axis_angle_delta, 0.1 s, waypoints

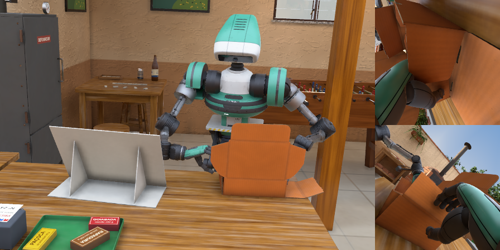R 541 10 872, -3 76 -65, -18 64 75, 46, tips 15 16 124, 21 77 126, 4 78 125, -13 78 122, -27 80 109. L 514 279 813, 75 18 -63, -15 98 9, 0, tips 16 -43 122, 21 -57 125, 4 -55 124, -13 -53 122, -27 -55 109. Base. Camera 2089 284 1461, -93 -24 -26, -26 96 4

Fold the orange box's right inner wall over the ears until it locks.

right position: -0.2 2.8 -0.6; rotation: -0.50 -0.69 -0.52 8.6; gripper: 3.8; thumb: 0.1 0.8 -0.1; index: 0.0 -0.5 -0.1; middle: 0.0 -0.1 0.0; ring: 0.0 -0.2 0.0; little: -0.1 -0.2 0.0
left position: 0.2 0.1 -0.2; rotation: 0.39 0.91 0.12 0.5; thumb: -0.1 -1.3 -0.5; index: -0.1 1.3 -0.5; middle: 0.0 0.1 -0.1; ring: 0.0 0.0 0.0; little: 0.0 0.0 0.0
base: 0.0 0.0 0.0
